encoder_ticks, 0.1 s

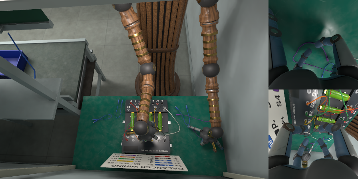R joints -32 40 40 73 -19 -109 -152, 755 -95 264, -7 11 -99, -84 54 12, 56, tips 0 -37 178, 38 0 179, 0 38 179, -38 0 179. L joints 20 35 -25 42 14 -74 142, 748 358 23, 1 0 -100, 82 -57 0, 21, tips 0 20 163, 142 0 161, 0 -21 162, -146 0 157. Torso joints 623. Base. Camera 934 -63 1466, -39 -11 -92, -4 99 -10
1681,2507,2503,2878,1831,808,314,56,0,-37,178,38,0,179,0,38,179,-38,0,179,2280,2443,1762,2531,2211,1201,3669,21,0,20,163,142,0,161,0,-21,162,-146,0,157,623,0,0,2048

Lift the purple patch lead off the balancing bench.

1681,2507,2502,2878,1831,809,314,56,0,-37,179,38,0,179,0,38,179,-38,0,179,2303,2428,1729,2588,2220,1165,3685,21,0,20,163,145,0,158,0,-21,163,-147,0,157,623,0,0,2048
